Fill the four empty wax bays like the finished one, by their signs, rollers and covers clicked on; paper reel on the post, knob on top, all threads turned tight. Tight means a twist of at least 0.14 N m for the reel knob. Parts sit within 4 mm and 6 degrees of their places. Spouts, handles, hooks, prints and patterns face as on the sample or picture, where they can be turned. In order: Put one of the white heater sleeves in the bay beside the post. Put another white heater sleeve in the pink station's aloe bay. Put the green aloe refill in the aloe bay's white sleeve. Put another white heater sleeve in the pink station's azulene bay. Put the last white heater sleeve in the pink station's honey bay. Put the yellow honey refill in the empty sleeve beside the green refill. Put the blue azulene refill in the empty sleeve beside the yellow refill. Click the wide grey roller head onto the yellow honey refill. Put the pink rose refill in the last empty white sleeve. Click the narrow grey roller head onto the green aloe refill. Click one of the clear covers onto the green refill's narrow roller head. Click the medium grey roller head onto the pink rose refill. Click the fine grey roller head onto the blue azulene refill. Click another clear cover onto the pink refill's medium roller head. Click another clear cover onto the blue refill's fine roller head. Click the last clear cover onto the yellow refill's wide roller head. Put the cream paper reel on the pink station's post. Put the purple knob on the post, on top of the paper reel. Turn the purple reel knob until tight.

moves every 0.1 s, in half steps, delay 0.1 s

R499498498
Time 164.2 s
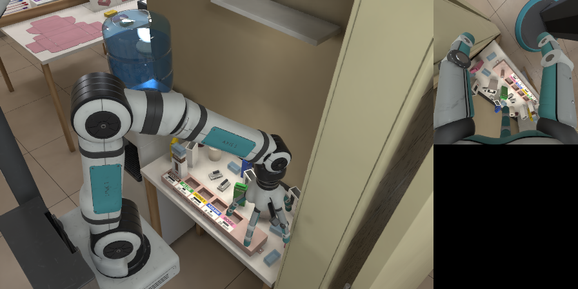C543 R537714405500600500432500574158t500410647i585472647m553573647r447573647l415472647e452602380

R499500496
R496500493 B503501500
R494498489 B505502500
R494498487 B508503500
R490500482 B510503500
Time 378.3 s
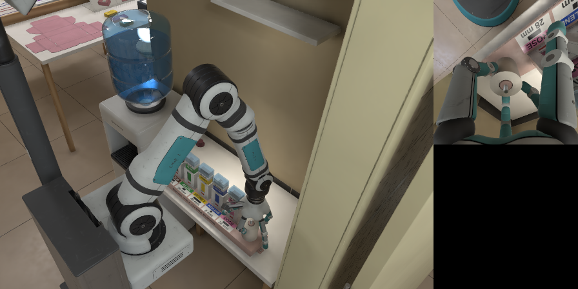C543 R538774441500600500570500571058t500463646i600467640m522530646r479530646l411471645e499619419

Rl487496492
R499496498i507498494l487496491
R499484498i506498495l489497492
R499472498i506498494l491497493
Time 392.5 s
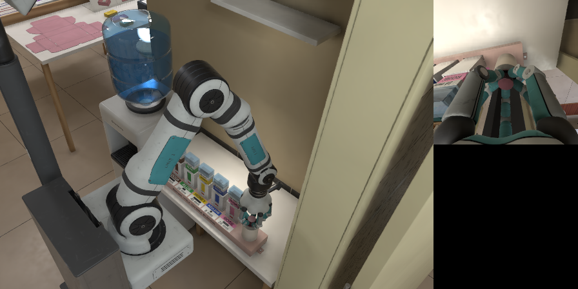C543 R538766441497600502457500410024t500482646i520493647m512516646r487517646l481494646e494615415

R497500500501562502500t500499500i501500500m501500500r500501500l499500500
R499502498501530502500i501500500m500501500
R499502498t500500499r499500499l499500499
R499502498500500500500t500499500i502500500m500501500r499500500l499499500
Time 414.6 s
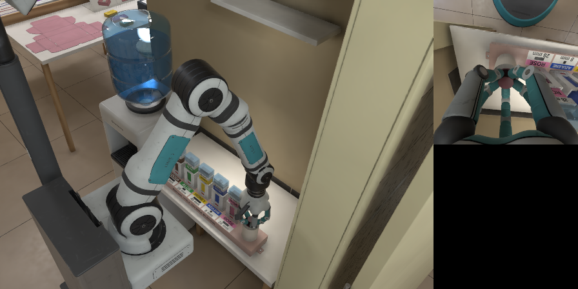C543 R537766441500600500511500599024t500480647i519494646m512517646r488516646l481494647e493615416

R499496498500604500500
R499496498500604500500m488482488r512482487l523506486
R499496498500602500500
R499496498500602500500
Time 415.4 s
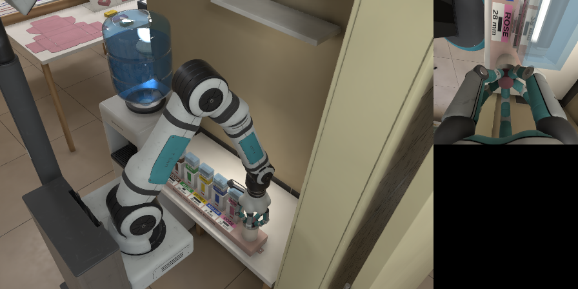C543 R537766441500600500599500489024t500480647i519494646m512516646r488516646l482494647e493615416

R499496498500604500500
R499496498500602500500
R499496498500602500500
R499496498500604500500
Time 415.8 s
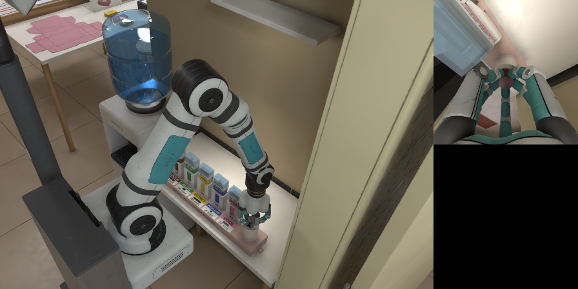C543 R537766441500600500554500416024t500480647i519494646m512516646r488516646l482494647e494615416

R499496498500604500500
R499496498500602500500
R499496498500602500500i478506487m489482488l522507486
R499496498500600500500t500511494i485504492m493488492r509488492l515505491
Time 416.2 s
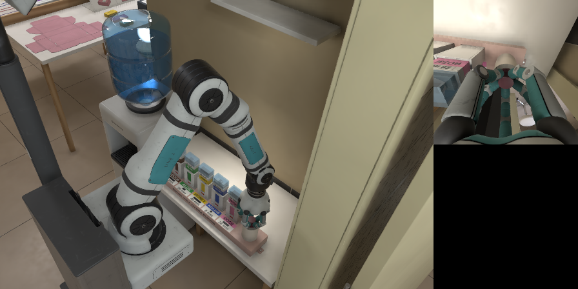C543 R537766441499600500488500401024t500480647i519494646m512516646r488516646l482494647e494615416

R499496498499588498500t500503499i496501499m498497499r502497499l504501499
R499496498499568498500t500499500i501500500m500501500r499500500l500499500
R499498498502536499500r499500500l500499500
Rt500499499i500500499m500500499r499500499l499500499
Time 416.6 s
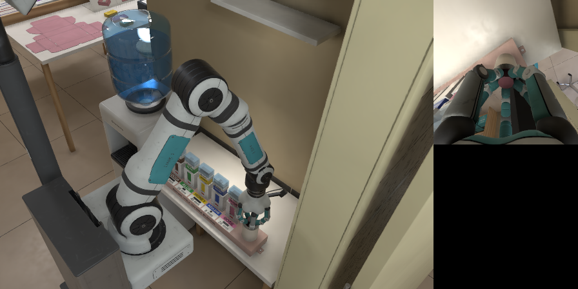C543 R537766441500600500430500429026t500479647i521494647m513518647r488517647l480494647e493615416

R499498498500502500500i500500499m500500499r499500499l499500499
Rt500497499i503499499m502503499r498503499l497499499
Rt500494500i506498500m504506500r496506500l494497500
Rl495498500
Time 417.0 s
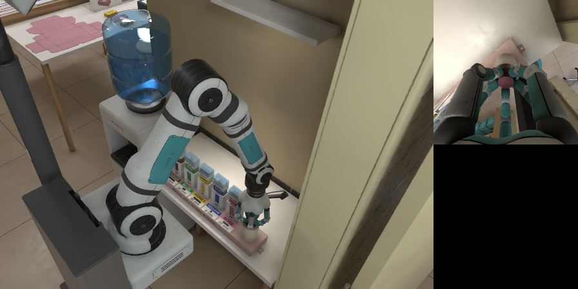C543 R537766441500600500426500432030t500477646i522493647m513519646r487518646l479494646e493615416

Rt500497500i503499500m502503501r498503501
R500492497505500503500m500500501r500500501
R501482494513498510500
R502480493516482510500
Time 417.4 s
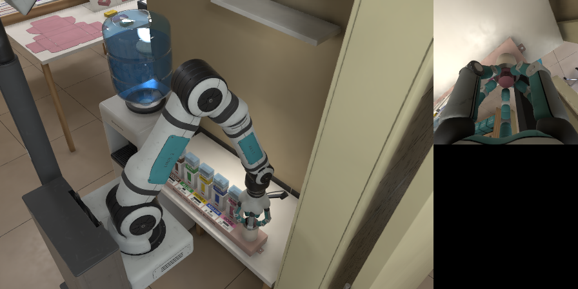C543 R537765441499600502426501432040t500472646i527491647m517523646r483523646l474492646e493615415

R502486496514460504500
R499492498510436500500
R499496498508418494500
R499498498508406491500
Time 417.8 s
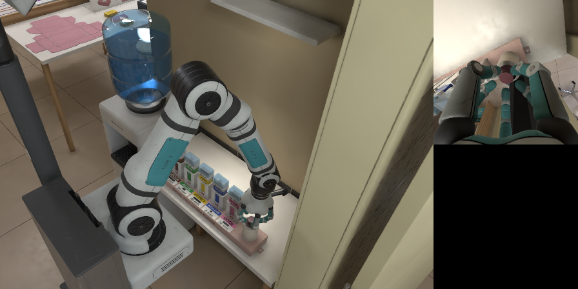C543 R537762441493599510449505414039t500472646i526492646m516523647r484522647l474492646e493614412

R497500497507400489500
R499500498507396489500
R499498498507396489500
R500498497507398489500
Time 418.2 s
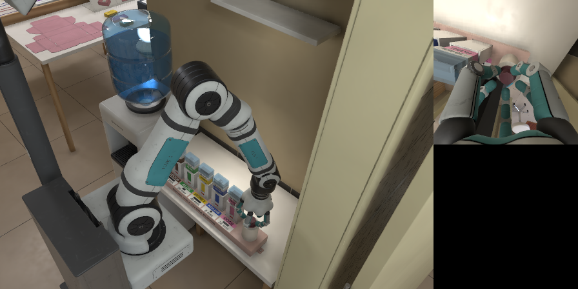C543 R537762441493599510531512406039t500472646i526492646m516523647r484522647l474492646e493614412

R499498496508398491500
R499498498508396491500
R499498498507396489500
R499500498507398489500
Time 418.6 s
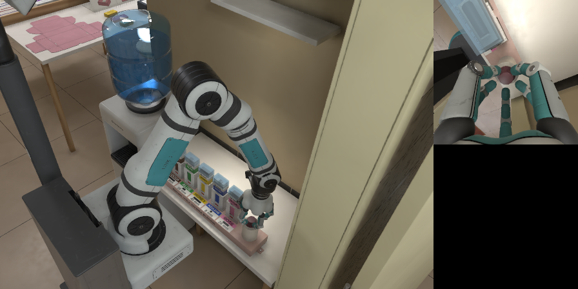C543 R538762441493599510585512448039t500472646i526492646m516523647r484522647l474492646e493614412

R499498498508398491500
R499498498508396491500
R499498498507396489500
R499500498507398489500
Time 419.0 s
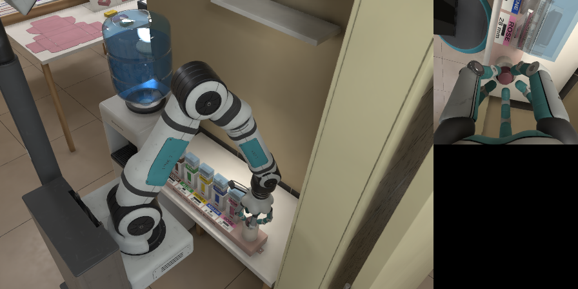C543 R537762441493599510594504534039t500472646i526492646m516523647r484522647l474492646e493614412

R497498497508398491500
R499498496508396491500
R500498497508396488500
R499498498508398488500
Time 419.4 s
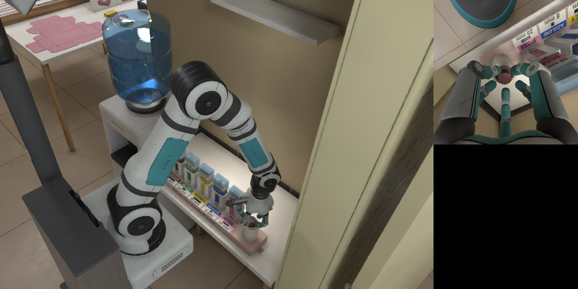C543 R537762441493599510542494590039t500472646i526492646m516523647r484522647l474492646e493614412

R499498498507398489500
R499498498507396489500
R499500498507396489500
R499500498507398489500
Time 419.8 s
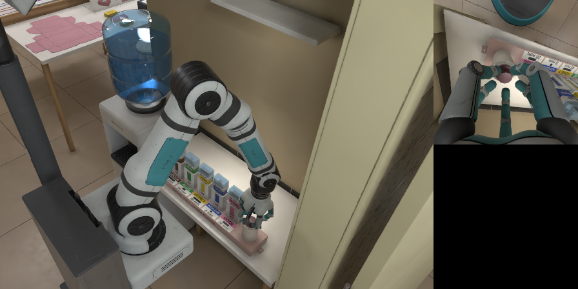C543 R537762441493599510474489596039t500472646i526492646m516523647r484522647l474492646e493614412

R499500498504396489500
R499504498501394489500m499499500r501499500
R499512498494402487500t500504500i496501500m497496500r503496500l504501500
R497518500489418486500m497495500
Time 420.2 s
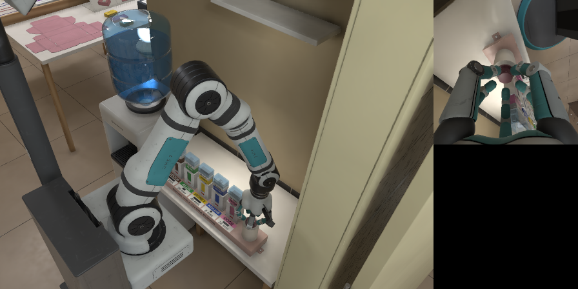C543 R537763441494600508413491548039t500472646i526492646m516522647r484522647l474492646e493614413

R496514501491448489500t500504500i496501500m497495500r503495500l505501500
R498504501496480495500t500504500i495501500m497495500r503495500l505502500
R500498497t500504500i496502500m497495500r503495500l505502500
Rt500499500i495502500m498497499r504495499l505502500
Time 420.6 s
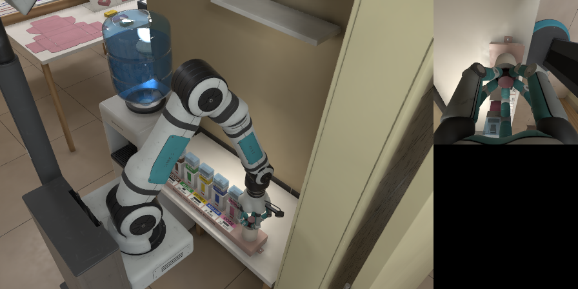C543 R537766441500600500400500508028t500477646i522493647m513517647r487517647l479493647e493615416

Rt500502499i498501499m497496498r503497498l503501499
Rt500508496i490503494m492489493r508490493l511503494
Rt500514493i482506489m488483488r513483488l519506488
R500498497500516500500t500516492i478507487m485480485r515480485l522507486
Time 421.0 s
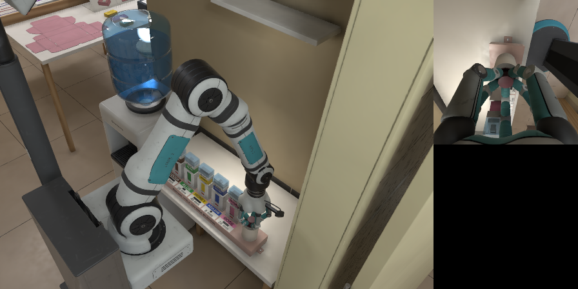C543 R537766441500600500400500509024t500478646i520493646m512516647r488515647l481493647e493615416

R500496497500540500500i479507487
R500496497500566500500
R500496497499584498500
R500496497499596498500
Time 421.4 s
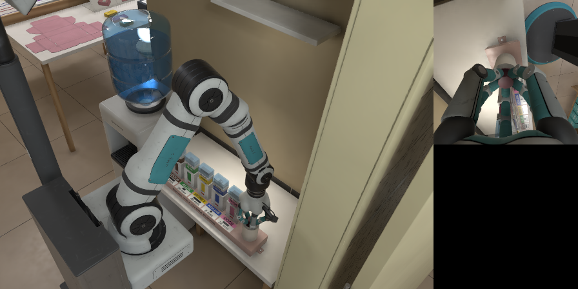C543 R537766441500600500411500545023t500480646i519493646m511515647r489515647l481494646e494615416

R499496496500602500500
R499496496500604500500
R497496497500604500500
R497496497500604500500
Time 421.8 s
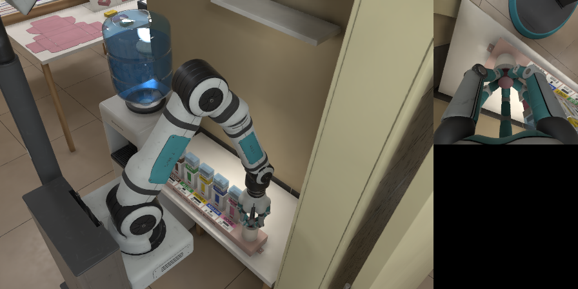C543 R537766441500600500467500595023t500480646i519493646m511515647r489515647l481494646e494615416

R497496497500604500500
R497496497500604500500i480508488r513481485
R497496497500604500500
R497496497500604500500
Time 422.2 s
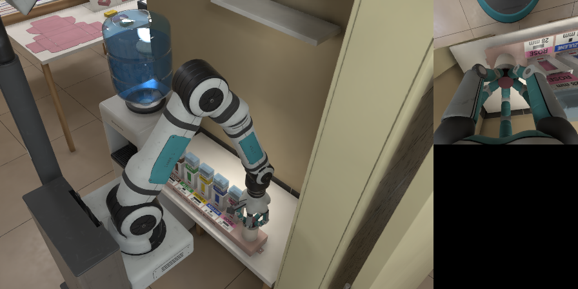C543 R538766441500600500545500589023t500480646i519494646m511515647r489515647l481494646e494615416

R497496497500604500500
R496496498500604500500
R496496498501604502500
R496496498501604502500
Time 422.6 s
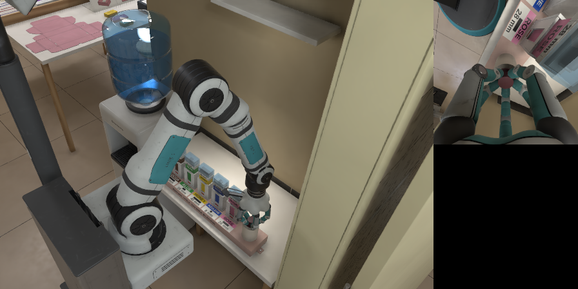C543 R538766441500600500595500531023t500480646i519494646m511516647r489515646l481494646e494615416

R497496500500604500500
R497496500500604500500t500514492i481510488m484482485r512480486l520504488
R497496500500604500500
R497494500500606500500i483514488m481485485r508478486l521499488
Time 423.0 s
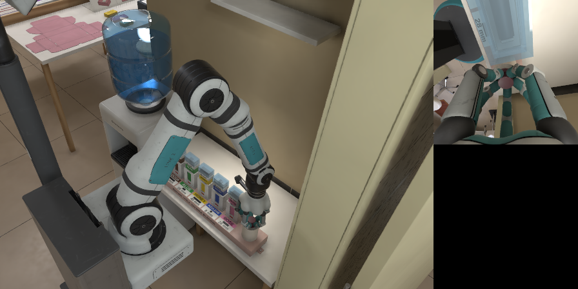C543 R537767441500600500589500454023t500480646i518490646m514513646r493517646l481498646e494615416

R497494500500606500500t500515492i484516488m478487486r505476487l522495489
R499494498500604500500i487520489m476489486r501474487l523489489
R497494497500584500500i491524490m474493487r498472487l524484489
R497498497500488500500t500515491m473497488r495471487l525479488
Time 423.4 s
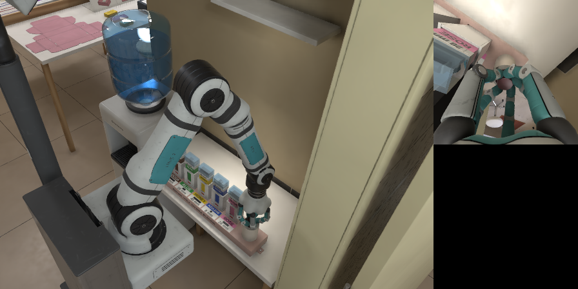C543 R538767441500600500533500406021t500480646i514490644m516505644r499519645l479507644e494615416

Ri491519491m474501490r494471487l527478488
hold
Rt501517491i486501492m482497492r497475489
Rt501518490i486494493m487496493r497476489l529484486
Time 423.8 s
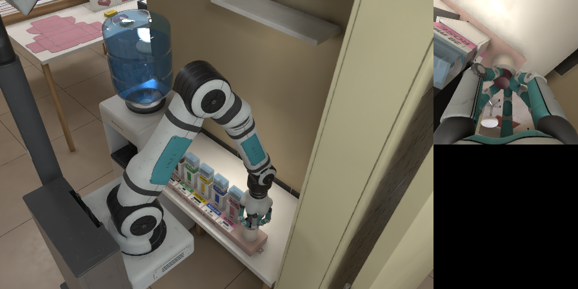C543 R539767440500600500545500411020t500477647i513505641m506513644r494515645l477502646e494615416

Rt501515493i490498495m494487492r498485494l524488490
R488498502500498500500t500506497i496500498m498495497r500495498l510496497
R488496502500494500500t500500499i501502500m501500500r500501500l500501500
Rt500499500m500501500l499500500
Ri500500499r499499499
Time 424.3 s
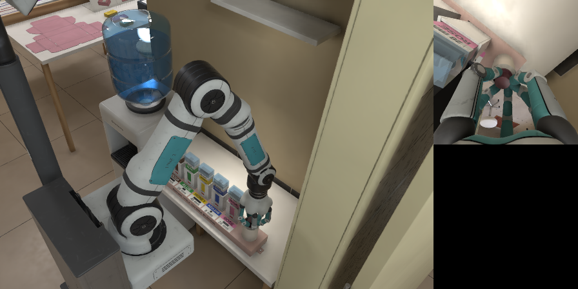C543 R539766441500600501547500412023t500476647i515505642m507514645r494517646l476503646e494615416

Rt500499500i500499499m499499499r499498499l499498500
Rt500497500i501498499m500500498r498499499l498497500
Rt500498500r497498499
Rt500501500m499499498
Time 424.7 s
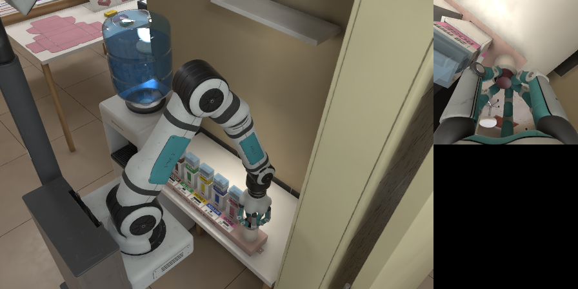C543 R538766441500600500547500412029t500474647i518505641m509517645r494520646l474501646e494615416

R494498499t500501500r498497499
R493486498t500501500i499499500m498498498
R491470495i498499500m498497498r499497498
R470442483m497497498r500497498
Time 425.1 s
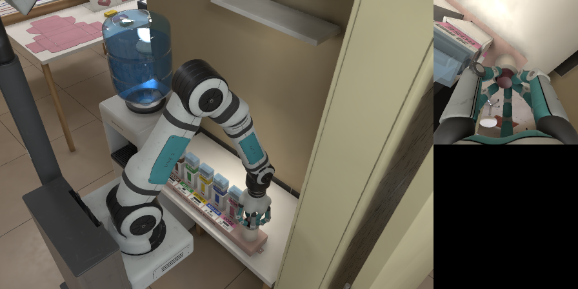C543 R538764441500600500547500412028t500475647i518505641m509518645r491519646l473500646e491613415

R449420469i499500500m499499500r501499500
R437414461t500496500i506495502m505506501r496506501l497496500
R433418456498500501500t500492500i512491504m510510503r491510502l494493500
R440416461t500489500i515488504m512512502r489511501l492491500
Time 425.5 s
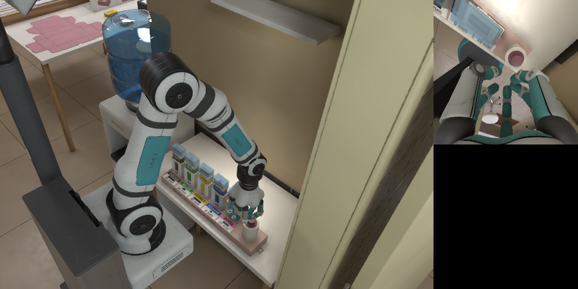C543 R528750436501600501547500412027t500474647i518503642m508517644r491518645l473500646e475605405

R457404473t500491500i514490503m510511502r490509501l492492500
R476410483i509493502m507507501
R491450492i505496501
Rt500499500l499498500
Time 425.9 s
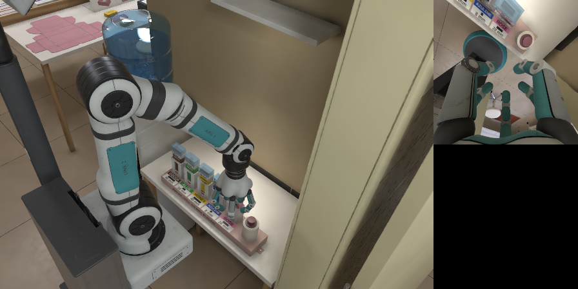C543 R518730430501600500547500412056t500463647i533491646m520529646r479529646l465490646e450602392

Rr499501500
R503500500i501499500
hold
hold
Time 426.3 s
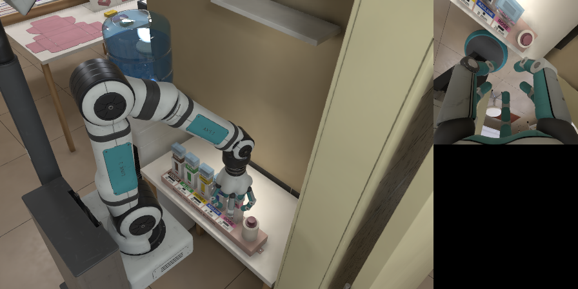C543 R518729430500600500547500412060t500462647i536489647m522530646r478531646l464488646e449602391

hold
hold
hold
R500500500
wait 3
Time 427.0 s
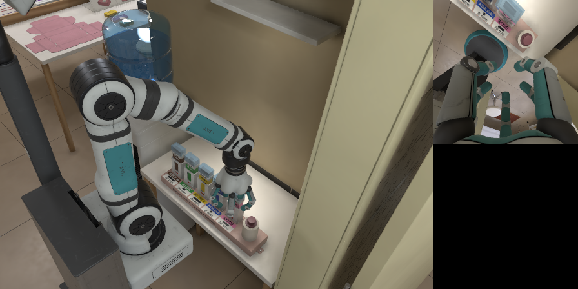C543 R518729430500600500547500412060t500462647i536489647m522530646r478531647l464488646e450602391

hold
hold
R502498499
hold
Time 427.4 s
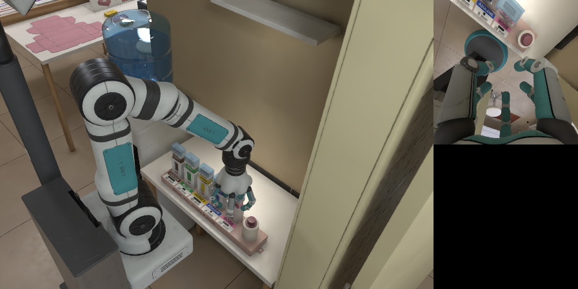C543 R518729430500600500547500412060t500462647i536489647m522530646r478531647l464488646e450602391

hold
hold
hold
hold
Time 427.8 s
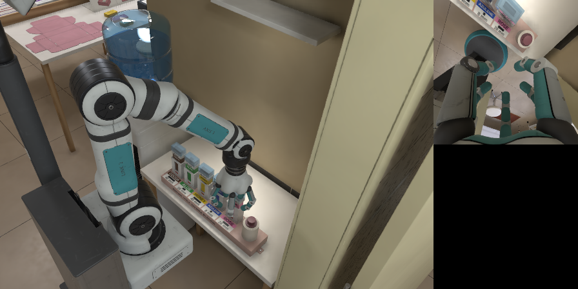C543 R518729430500600500547500412060t500462647i536489647m522530646r478531647l464488646e450602391

done
